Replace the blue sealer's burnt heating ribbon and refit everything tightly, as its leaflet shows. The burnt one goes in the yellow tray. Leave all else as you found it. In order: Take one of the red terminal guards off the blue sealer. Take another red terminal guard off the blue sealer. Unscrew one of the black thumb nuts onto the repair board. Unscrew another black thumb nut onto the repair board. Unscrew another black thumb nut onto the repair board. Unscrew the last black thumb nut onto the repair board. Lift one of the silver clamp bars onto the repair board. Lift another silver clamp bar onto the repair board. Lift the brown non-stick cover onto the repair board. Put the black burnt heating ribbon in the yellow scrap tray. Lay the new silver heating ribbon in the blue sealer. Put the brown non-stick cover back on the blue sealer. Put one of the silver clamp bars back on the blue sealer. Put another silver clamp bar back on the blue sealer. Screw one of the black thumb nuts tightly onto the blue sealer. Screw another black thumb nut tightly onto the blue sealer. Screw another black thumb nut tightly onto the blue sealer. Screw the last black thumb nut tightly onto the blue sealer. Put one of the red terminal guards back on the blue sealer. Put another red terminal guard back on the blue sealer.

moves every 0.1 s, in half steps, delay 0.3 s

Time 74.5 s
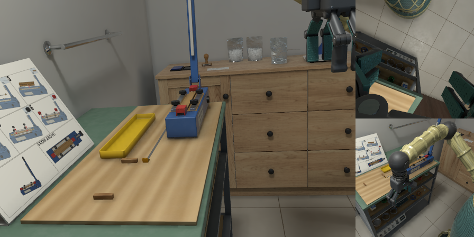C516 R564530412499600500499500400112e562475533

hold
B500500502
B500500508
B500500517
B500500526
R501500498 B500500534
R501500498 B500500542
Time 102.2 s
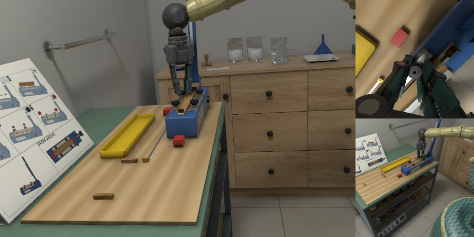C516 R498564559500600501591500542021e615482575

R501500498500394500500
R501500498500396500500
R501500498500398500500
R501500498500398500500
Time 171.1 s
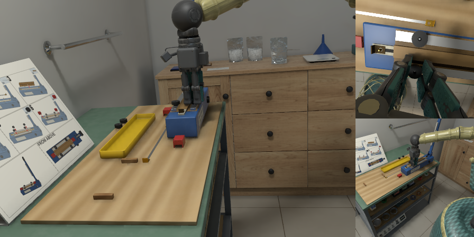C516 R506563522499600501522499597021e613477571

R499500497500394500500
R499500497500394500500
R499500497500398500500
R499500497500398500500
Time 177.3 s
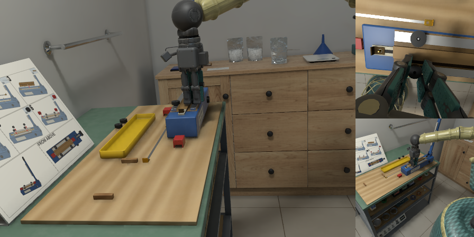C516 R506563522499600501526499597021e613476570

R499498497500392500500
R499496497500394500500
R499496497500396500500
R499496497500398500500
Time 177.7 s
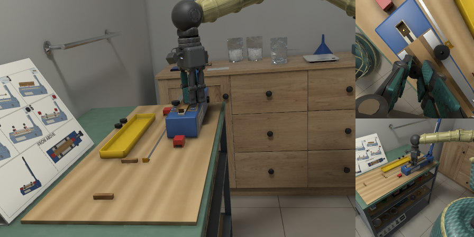C516 R506563522500600501447499585021e612485576

R499496497500398500500
R499496497500398500500
R499496497500398500500
R501500498500400500500
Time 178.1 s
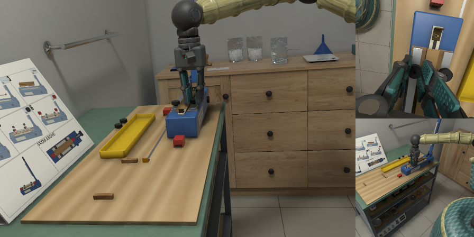C516 R506563522500600501402499522021e611492579

R500500500500398500500
R498500499500398500500
R499500497501406498500
R501500498501442498500
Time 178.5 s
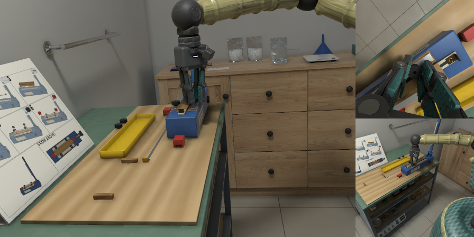C516 R506563522499600501415500447021e610498582

R501500498500480500500
hold
hold
R498486499500506500500
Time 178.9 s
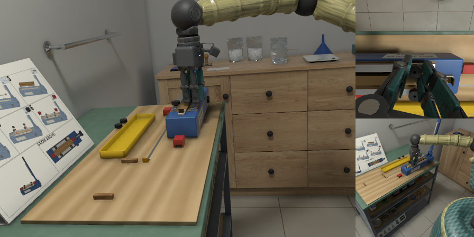C516 R506563522500600501456501410021e609502583

R495472493500514500500
R481472460500532500500
R465482426500550500500
R449492404500560500500
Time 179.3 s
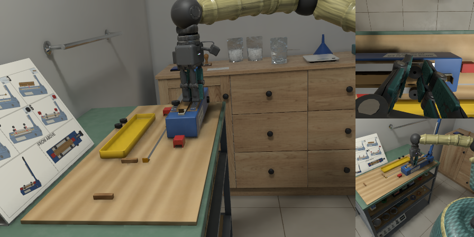C516 R506561522500600501453500412021e610502583

R445496395500564500500
R444498390500566500500
R443500392501564503500
R444500390501564503500
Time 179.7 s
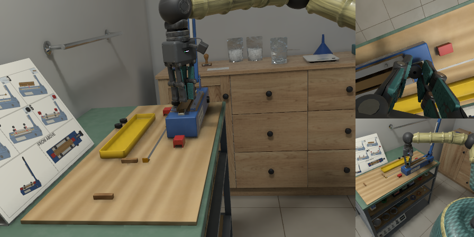C516 R497557505500600500423500436021e600495573

R445500391499564502500
R443504392499566502500
R443510394499568502500
R449520402501568503500
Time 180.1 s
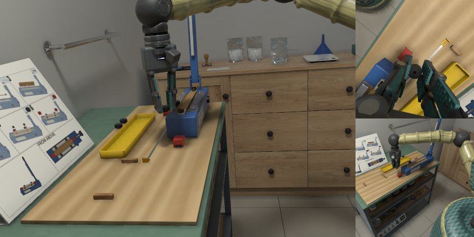C516 R485557481500600501402501481021e584489553

R457532415501566503500
R468550437499564502500
R480568462499560502500
R490576485499552502500
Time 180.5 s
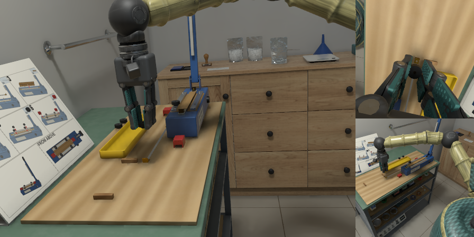C516 R473560459500600501405500532021e570487531

R497574496499542502500
R502558501499526502500
R502538501499514502500
R499516502
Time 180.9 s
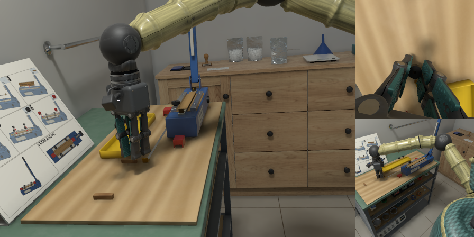C516 R469575451500600501427499568021e564491521

hold
hold
R500502500500500500511
hold
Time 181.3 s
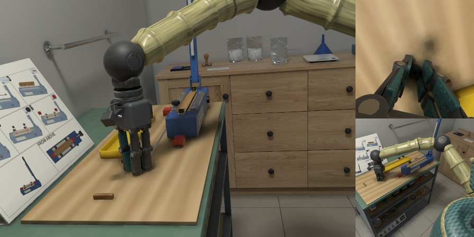C516 R469582451499600500434499575021e563493521

hold
R500498500
hold
hold
hold
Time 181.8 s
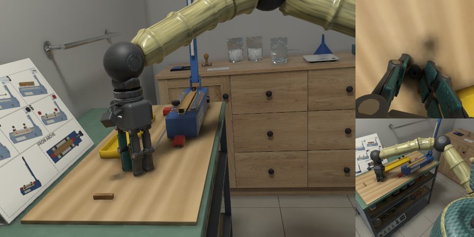C516 R469582451499600500434499575032e563493521

R500478500500518500500
R500452500500538500500
R500422500500558500500
R503404504501578498500
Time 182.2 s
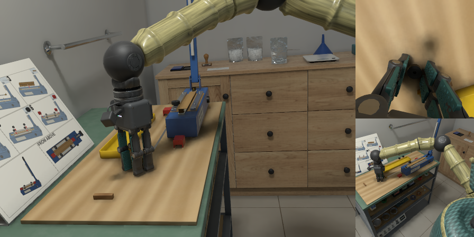C516 R469581451499600500438499579032e563492521

R509404521501594498500
R515416544500602500500
R523440576500608500500e557430513
R531462599500610500500e562434524
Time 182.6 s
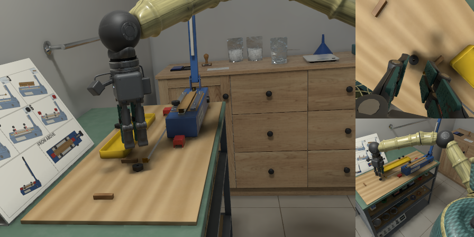C516 R470562453500600501491499600032e569479517

R536478610500608500500e563442534
R538488618500606500500e563448534
R539496621501604498500e559456530
R538498618501600498500e556460523
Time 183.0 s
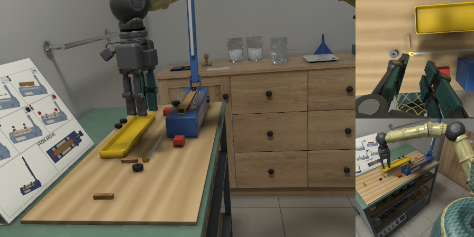C516 R475552470499600501559500581032e579468520

R537498620500598500500e554462518
R537500620500600500500
R537506613501600498500
R532514601501596498500
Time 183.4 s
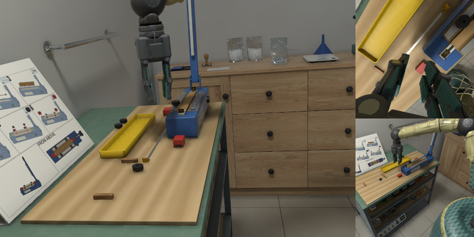C516 R483552497500600500599500515032e592458527

R522522573503580499500e516496520
R515526544503560499500e508516543
R506520522501532498500e503516533
R500506504500510500500e499508511
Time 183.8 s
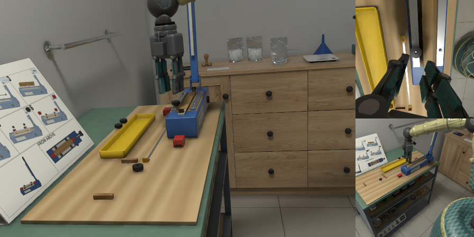C516 R491554521499600500583500444032e602451530

Re498502499
hold
R500504500
R501516498
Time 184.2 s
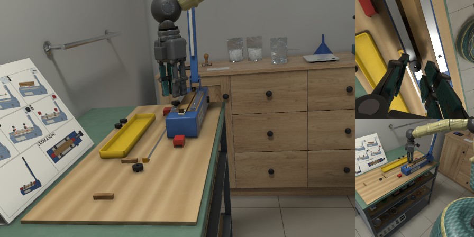C516 R492557525500600500569500428032e603454536

R502528496
R501532498
R500526500
R500514500
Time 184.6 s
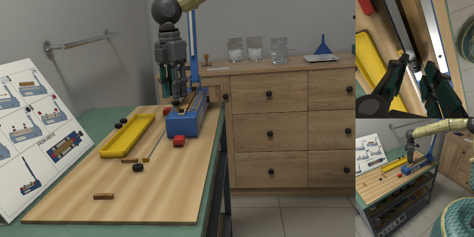C516 R492560524500600500569501428032e602455536

hold
hold
R500500500500500500481
hold
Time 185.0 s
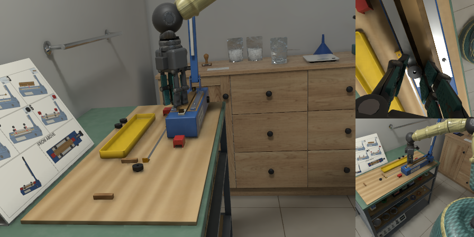C516 R492564524500600500570501428032e601456537

hold
R501498498
hold
hold
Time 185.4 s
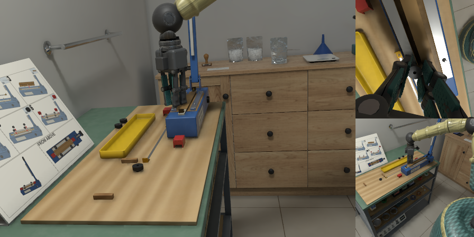C516 R492564524500600500570501428021e601456537

R501498498501458498500
R501498498501414498490
R501498498500392500500
R501498498500384500500
R501498498498386499500
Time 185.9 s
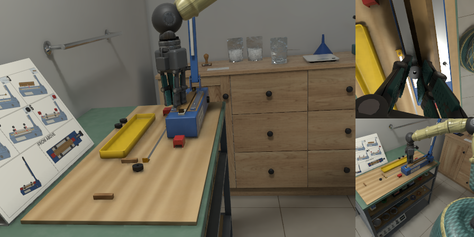C516 R492564524500600501583501445021e601457539

R501498498498388499500
R501498498498386499500
R501498498498388499500e500542541
R501498498498392499500
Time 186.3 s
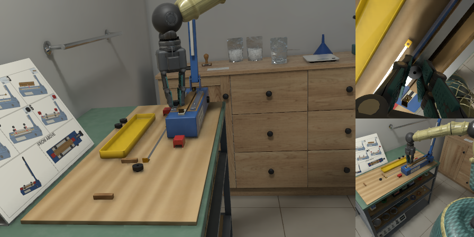C516 R492564524500600502593500537021e603468554

R501498498498392499500
R501498498499392497500
R501498498499394497500
R499498497498394499500
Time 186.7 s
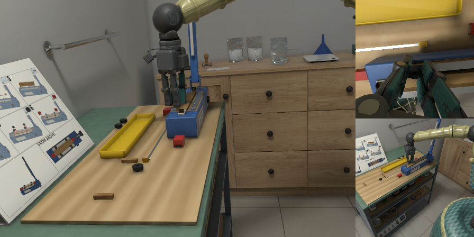C516 R492564524499600502543499590021e603475561

R501498498498394499500
R501498498498394499500
R501498498498396499500
R501498498501396498500
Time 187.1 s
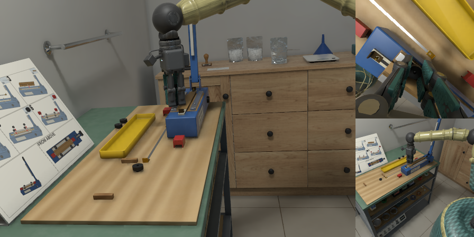C516 R492564524499600501464499593021e603484568

R501498498501396498500
R499498497501396498500
R501498498498398499500
R501500498498400499500
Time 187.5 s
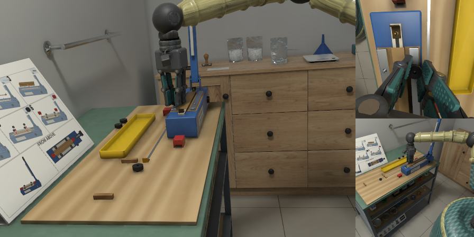C516 R492564524499600501404499529021e602493573

R501500498501398498500
R499500497501398498500
R499500497501400498500
R499500497501400498500
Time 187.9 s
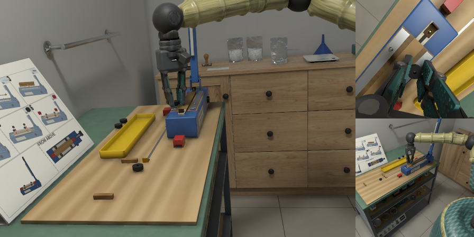C516 R492564524499600501412500453021e601499576

R501500498501408498510
R501500498501442498500
R501500498501488498500
R501498498500542500500
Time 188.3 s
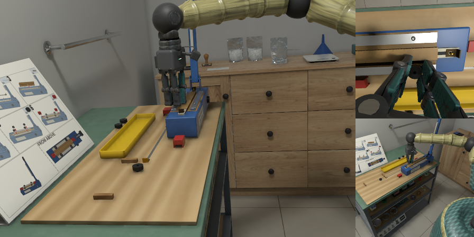C516 R492564524499600501466500406022e601504578

R500498500500584500500
R500498500500600500500
R498500499500600500500
R501500498500602500500
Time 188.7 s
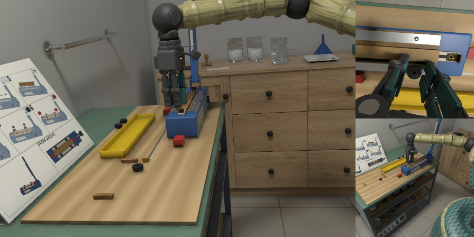C516 R492564524500600501453500412031e600504577

R501500498500602500500
R500498500500602500500
R500498500500602500500
R500498500500602500500
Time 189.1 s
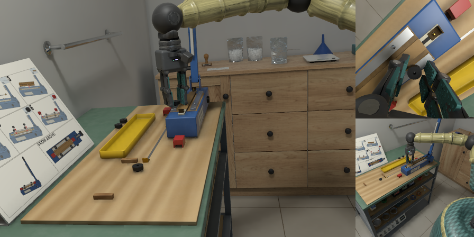C516 R492564524500600501402500479031e601497575

R501500498500604500500
R500500500500606500500
R501500498500606500500
R498498499502604501500
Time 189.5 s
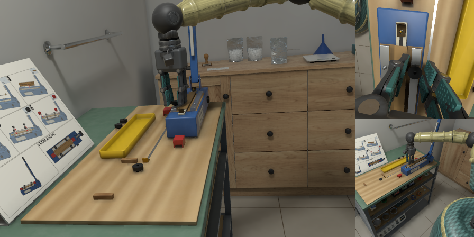C516 R492564524500600501411500546031e602492572

R500498500502606501500
R501498498500606500500
R501498498500606500500
R500498500500606500500
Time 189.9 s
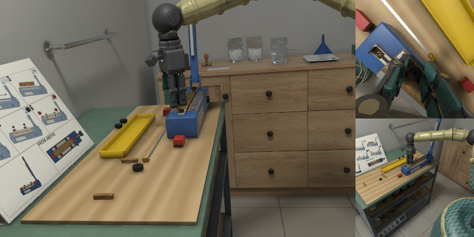C516 R492564524500600501482499598031e602483567

R500498500500608500500
R500498500500610500500
R500500500502610501500
R501500498502612501500
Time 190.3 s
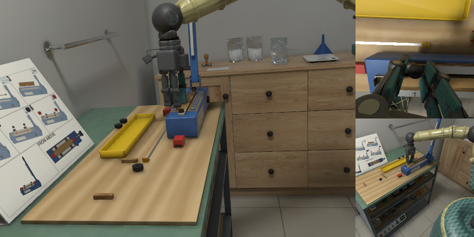C516 R492564524500600501560499580031e603475561

R499498497500612500500
R500498500500614500500
R500500500500614500500e496454441
R500498500500608500500
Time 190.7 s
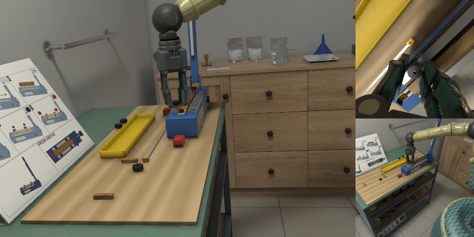C516 R492564524500600501600500507031e602466551

R501496498502590501482
R500498500502552501500
R500500500500506500500
R500500500500452500500
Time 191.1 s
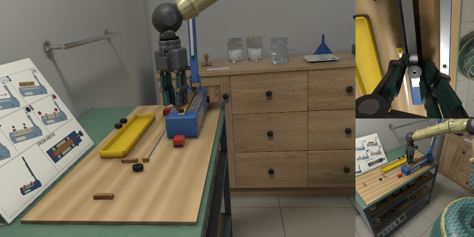C516 R492564524500600501575501434031e601457539

R500500500500412500500
R500500500500392500500
R500500500500384500500
R500500500498384499500
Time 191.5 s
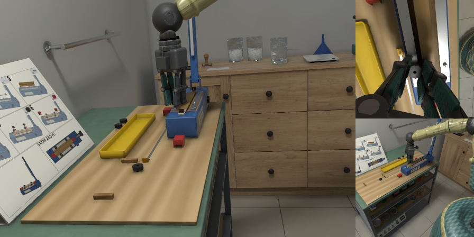C516 R492564524500600501586501448021e602458541

R500500500498388499500
R498500499500388500500e500540541
R498500499500388500500
R498500499500392500500
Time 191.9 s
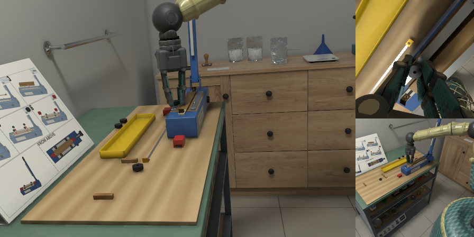C516 R492564524500600501591500541021e603470556

R498500499500392500500
R498500499498392499500
R498500499498392499500
R499500497500394500500
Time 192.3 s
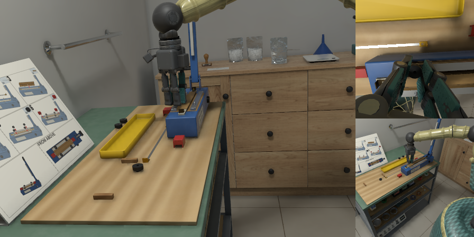C516 R492564524499600501531499595021e603478564

R499500497500394500500
R499500497498392499500
R499500497498394499500
R499500497498394499500
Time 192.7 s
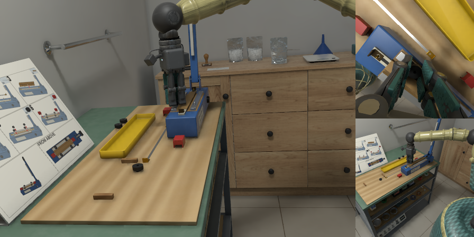C516 R492564525500600501451499587021e602486569

R499500497498396499500
R499500497500396500500
R499500497501398498500
R499500497501398498500
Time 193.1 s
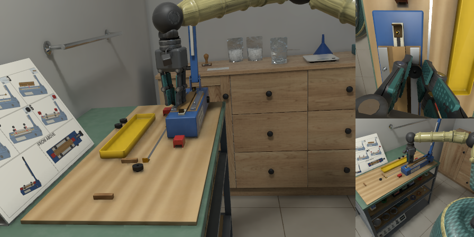C516 R492564525499600501406499535021e602492573

R500500496499398497500
R500500496499398497500
R502500496500400500500
R502500496500398500500
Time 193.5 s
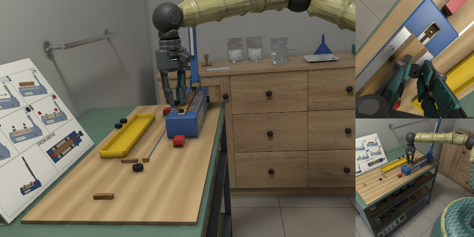C516 R492564525500600501413500450021e601500576

R501500498501414498500
R501500498501454498500
hold
hold
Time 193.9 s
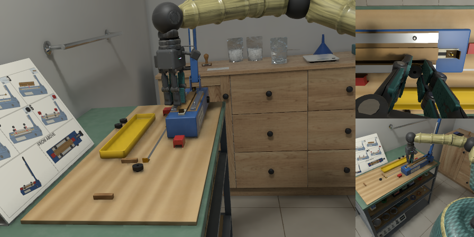C516 R492564524500600501469501405021e600504578

R501502498500498500510
R501502498500504500500
R501500498500540500500
R501498498500580500500
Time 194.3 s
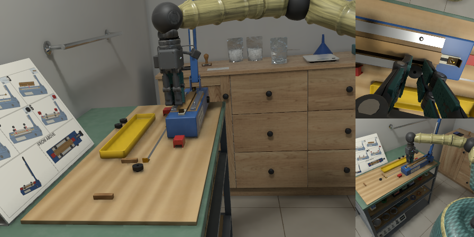C516 R492564524500600501475501403022e600505578

R501498498500598500500
R498500499500602500500
R498500499500602500500
R501500498500602500500
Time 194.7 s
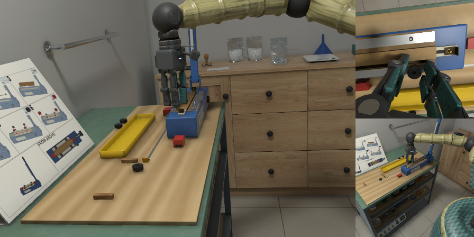C516 R492564524500600501431500427031e601501577

R500498500500602500500
R500498500500602500500
R500500500500602500500
R501498498500604500500
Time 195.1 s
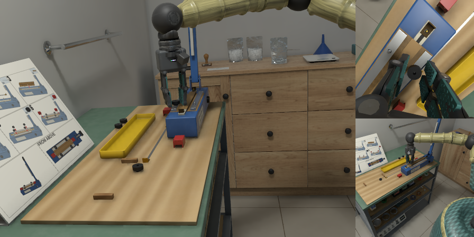C516 R492564524500600501400500497031e601495574

R501498498500604500500
R501498498500606500500
R500500500502606501500
R500498500502606501500
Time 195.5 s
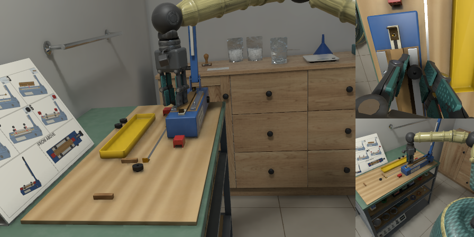C516 R492564524500600501428500569031e602489571

R500498500499606502500
R500498500500606500500
R500498500500606500500
R501500498500608500500
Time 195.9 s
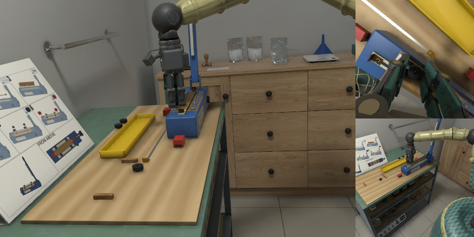C516 R492564524500600501491499600031e602483567

R501498498500608500500
R500498500500610500500
R500500500500612500500
R500498500502610501500
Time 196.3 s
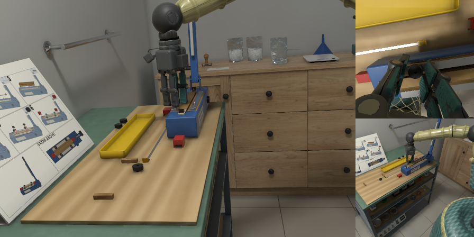C516 R492564524500600500574500567031e603473560

R500498500502610501500
R500498500500610500500
R500498500500606500500
R500500500500596500481
